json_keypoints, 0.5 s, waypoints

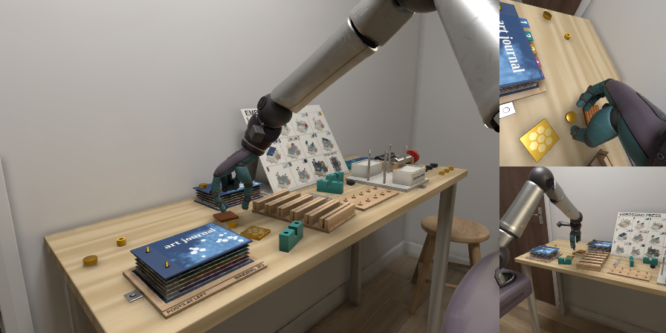R 625 -28 56, -7 -4 -100, 81 58 -8, 35, tips 15 22 124, 24 72 126, 6 72 126, -10 40 66, -22 39 59. Base. Camera 83 433 298, 71 -67 -21, -69 -72 -3
{"arm": {"points": [633.2, -22.7, 175.7, 602.6, -43.8, 58.3, 647.2, -11.9, 53.8], "thumb": [15.1, 21.7, 124.3], "index": [24.1, 71.6, 125.9], "middle": [6.2, 72.0, 125.7], "ring": [-9.7, 39.8, 65.9], "little": [-21.5, 39.3, 59.4]}, "base": [0.0, 0.0, 0.000]}

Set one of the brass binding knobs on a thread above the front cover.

{"arm": {"points": [629.0, -27.4, 171.7, 613.5, -50.5, 51.8, 643.9, -4.3, 51.7], "thumb": [15.3, 22.0, 125.0], "middle": [6.1, 72.0, 125.7], "ring": [-9.8, 39.8, 65.8], "little": [-21.0, 39.4, 58.9]}}
